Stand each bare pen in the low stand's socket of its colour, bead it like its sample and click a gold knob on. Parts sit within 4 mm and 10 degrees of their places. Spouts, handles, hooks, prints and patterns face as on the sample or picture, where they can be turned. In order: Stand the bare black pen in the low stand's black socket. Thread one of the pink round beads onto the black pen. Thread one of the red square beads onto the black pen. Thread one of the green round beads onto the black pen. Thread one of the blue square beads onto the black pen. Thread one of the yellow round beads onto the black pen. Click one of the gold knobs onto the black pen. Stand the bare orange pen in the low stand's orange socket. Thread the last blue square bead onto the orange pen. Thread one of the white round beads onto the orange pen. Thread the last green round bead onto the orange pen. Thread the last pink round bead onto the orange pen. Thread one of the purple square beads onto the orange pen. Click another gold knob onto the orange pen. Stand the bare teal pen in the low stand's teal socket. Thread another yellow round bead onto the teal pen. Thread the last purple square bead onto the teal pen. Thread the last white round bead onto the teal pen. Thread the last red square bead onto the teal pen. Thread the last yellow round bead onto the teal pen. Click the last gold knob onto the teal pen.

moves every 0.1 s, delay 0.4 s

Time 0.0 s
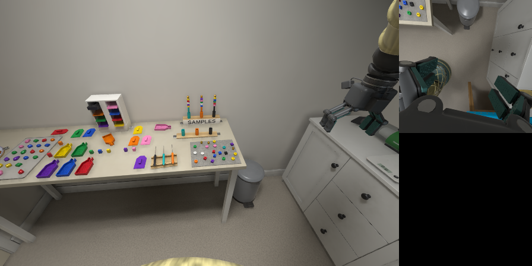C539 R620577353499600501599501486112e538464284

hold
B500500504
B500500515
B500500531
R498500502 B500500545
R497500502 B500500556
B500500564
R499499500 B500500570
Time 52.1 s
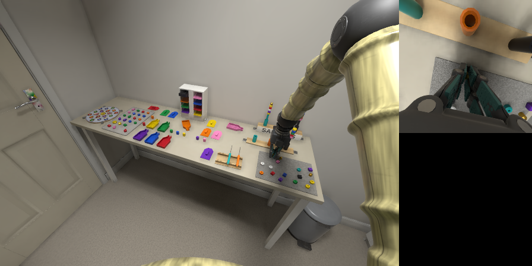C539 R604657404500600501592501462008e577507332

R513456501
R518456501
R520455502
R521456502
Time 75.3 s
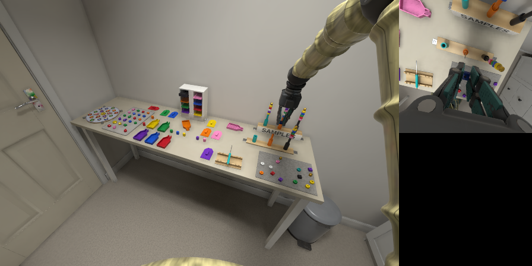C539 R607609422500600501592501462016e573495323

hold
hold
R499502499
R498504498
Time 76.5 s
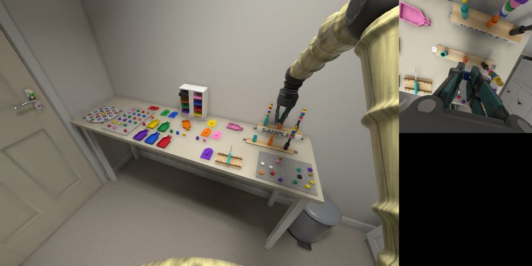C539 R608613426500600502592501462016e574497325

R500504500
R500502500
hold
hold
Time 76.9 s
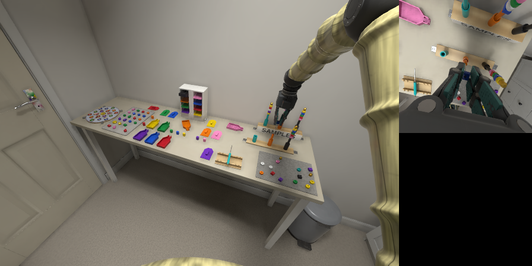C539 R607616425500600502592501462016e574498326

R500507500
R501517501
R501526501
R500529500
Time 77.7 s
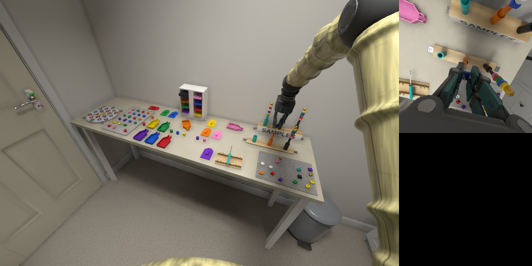C539 R607625425500600501592501462016e575503329

R500502499
hold
hold
hold
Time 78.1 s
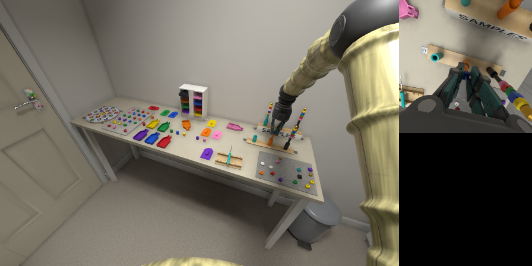C539 R607633426500600501592501462016e576507332

hold
R496499491
R492498481
R487498470
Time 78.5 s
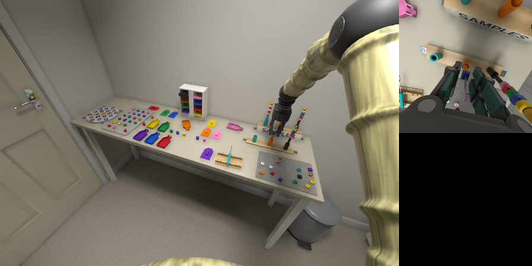C539 R607634426499600501592501462028e576507332

R482499462
R478505459
R475510460
R473514461
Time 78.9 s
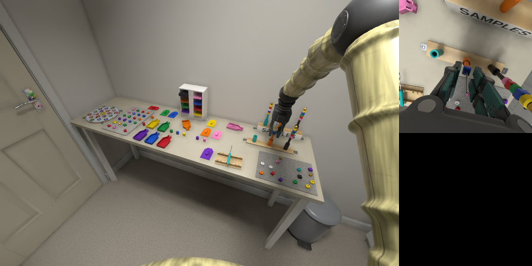C539 R605633420500600501592501462028e574501328

R472516463e482489493
R476522467
R481526474
R488524483
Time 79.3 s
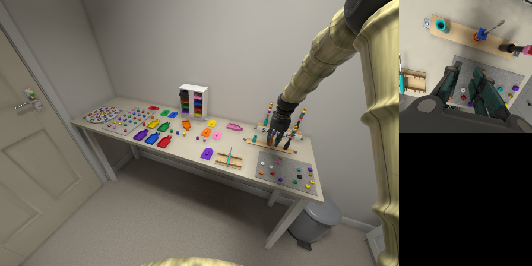C539 R595636403500600502592501461028e568492322

R494518491
R497510496
hold
hold
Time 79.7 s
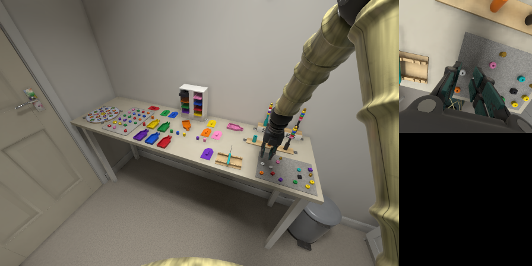C539 R585646390500600502592501462028e564492322

R500499500
R500501500
R500509500
R500516500
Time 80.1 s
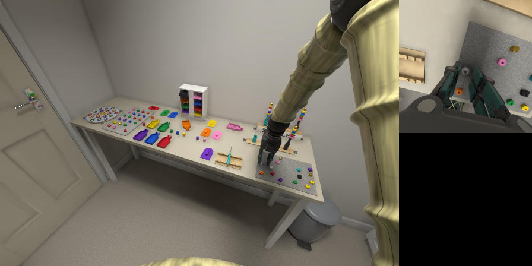C539 R584650389499600501592501462028e564494323

R500516500
R499511499
R499504499
hold
R500499500500500500472
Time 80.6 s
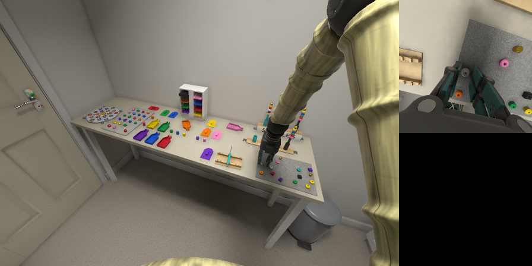C539 R584655389499600501592501462028e565497326

R500500500
hold
hold
hold
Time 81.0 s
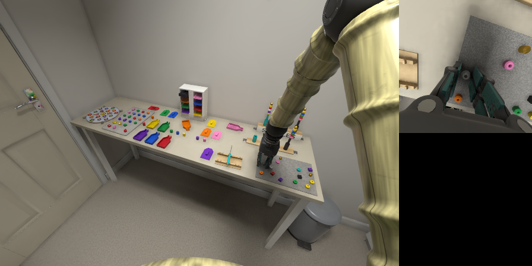C539 R584657388499600501592501462028e565498327

hold
R500489500
R501477502
R504465507
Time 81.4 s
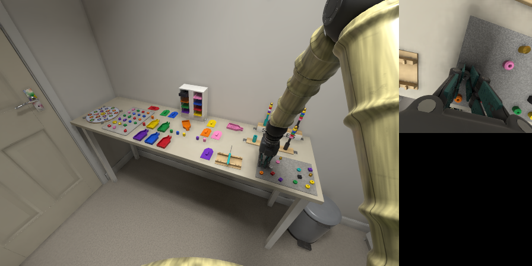C539 R584657388499600501592501462014e565498327

R508459513
R514457522
R518459529
R520462531
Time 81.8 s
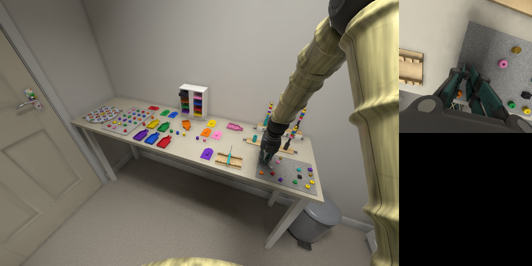C539 R585648390499600502592501462014e564493323

R520462532
R520462532
R520464533
R521473536
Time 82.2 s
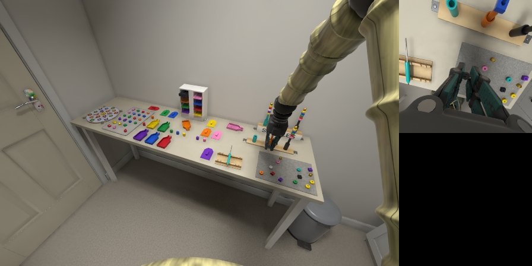C539 R592630401499600501592501462014e566489318

R521484538
R517495532
R511502522
R505505510
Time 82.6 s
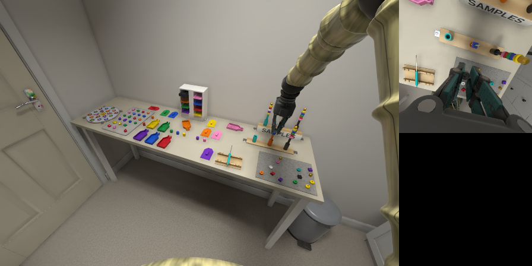C538 R602615415499600501592501462014e570491320

R501505503
R499505500
R499505499
hold
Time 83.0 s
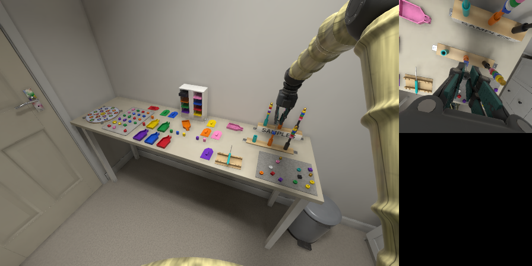C539 R607614425499600501592501462014e574498325

R500501500
hold
hold
R499510500
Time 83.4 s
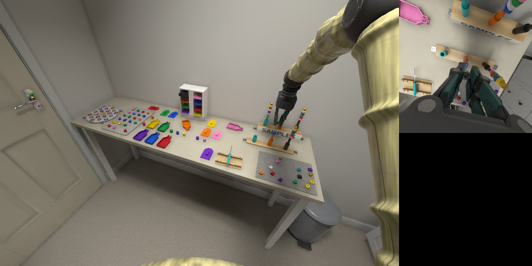C539 R607616425499600501592501462014e574499326

R499522500
R500530500
R500529501
R500520500
R500509499500500500514
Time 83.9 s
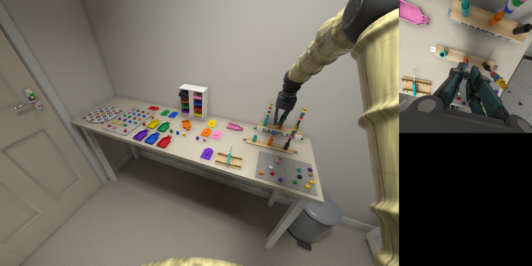C538 R607619426499600501592501462014e575501328

R499503499
hold
hold
R500499500
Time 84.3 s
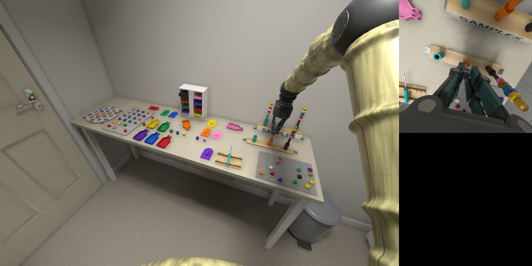C539 R607630426499600501592501462014e576505331

hold
hold
hold
R496499491
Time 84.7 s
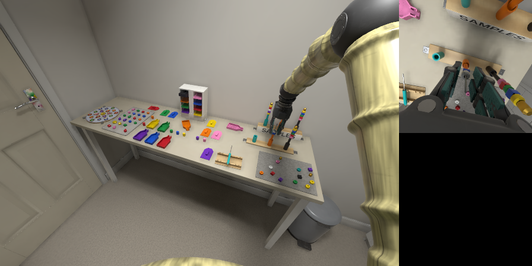C539 R607630426499600501592501462028e576506331

R492499480
R488498468
R487498459
R493502454
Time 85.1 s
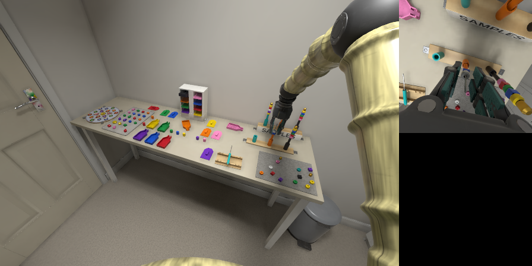C539 R607630424499600501592501462028e575504330

R502506452500500500500e499478480
R510510451e505482482
R513512452e511485484
R514512452e515487484
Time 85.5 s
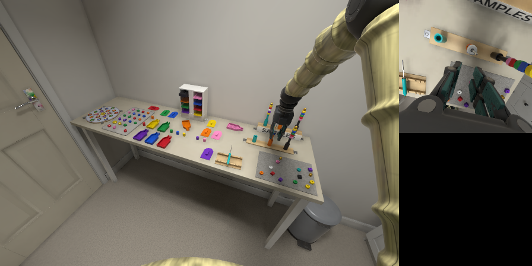C539 R602630408499600501592501462028e573494322

R513512453e515489485
R514513452e516490486
R513514454e516493487
R512520459e517499493
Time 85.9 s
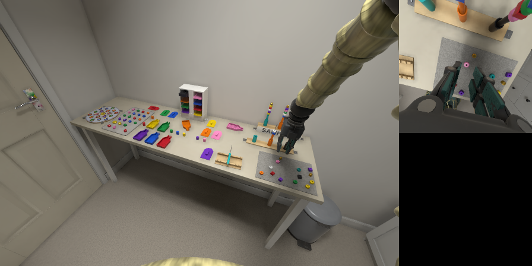C539 R607635387499600502592501462028e577486314

R510524466e517505499
R507522477e513507504
R504517487e508508505
R501509494e504505504
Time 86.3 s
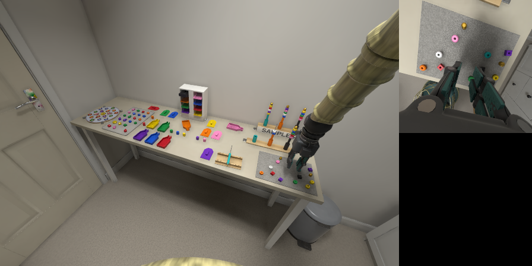C538 R613643368499600502592501462028e585484309

R500503498e501502502
Re499500501
hold
R499501500
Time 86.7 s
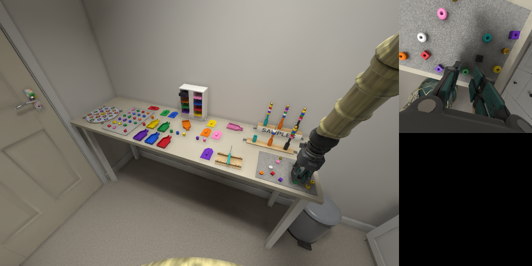C539 R615650361499600501592501462028e589486310

R499508500
R499516500
R500516500
R500511500
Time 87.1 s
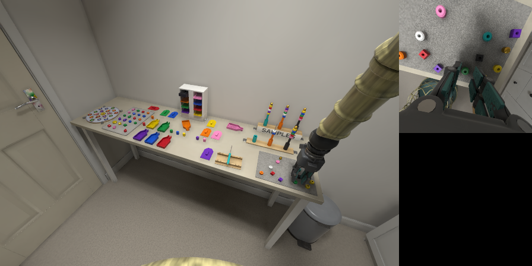C539 R615651360499600501592501462028e589487311

hold
R499500499
R499500499500500499472
hold
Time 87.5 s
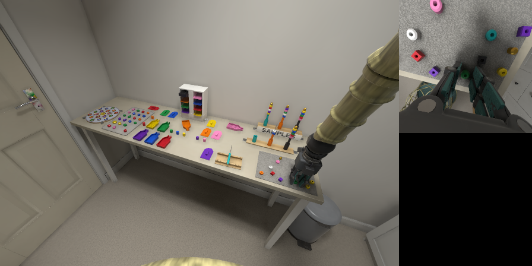C539 R615657360499600501592501462028e591491314

hold
hold
hold
hold
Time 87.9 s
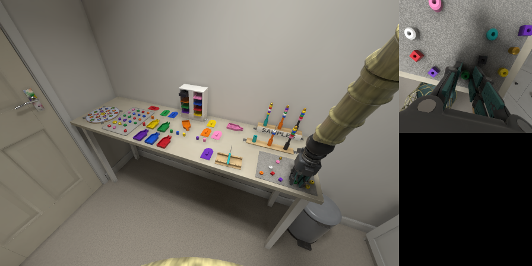C539 R614657360500600501592500462019e590491314

R500490501
R500479502
R498468508
R496463517
R495465530
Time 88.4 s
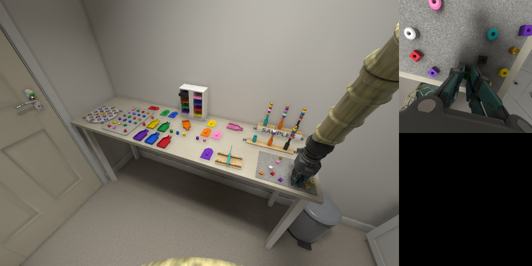C539 R614657360500600501592500462014e589490314

R493471539
R493474543
R492474543
R492473543
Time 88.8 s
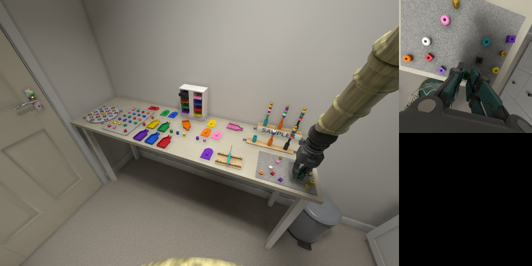C539 R614645364500600501592500462014e585484309

R493474543
R493474543
R493475543
R492475544
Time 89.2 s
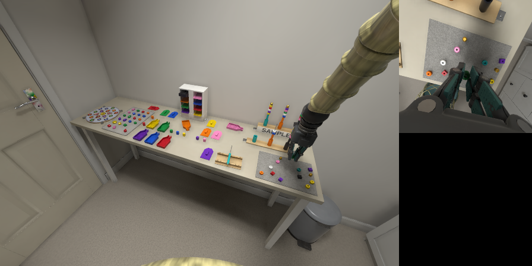C539 R611632382500600501592500462014e578483311

R493477544
R496484544
R499491543
R501499534
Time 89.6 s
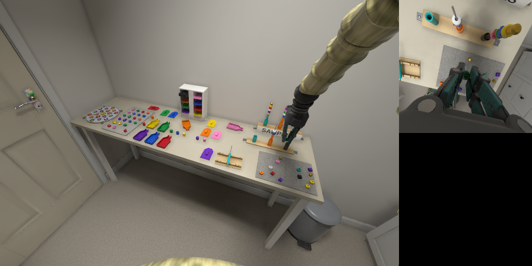C539 R608619403500600501592500462014e572487316

R502503522
R501504510
R500504503
R500505500
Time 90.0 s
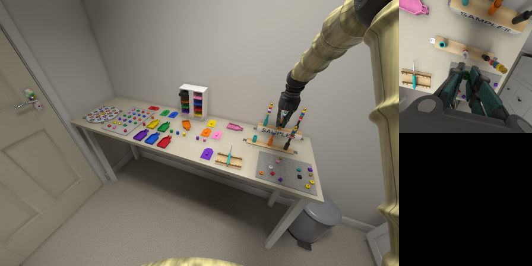C539 R607613421500600500592500462014e572496324

R500505499
R500503499
hold
hold
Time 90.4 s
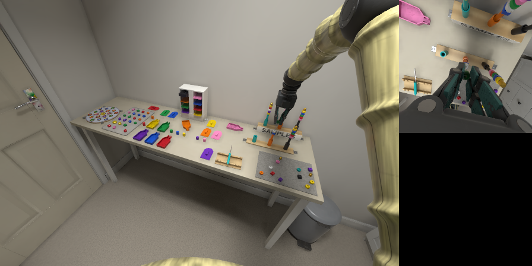C539 R607615426500600501592500462014e573499326

hold
R500509500
R500517500
R500523500500499501500
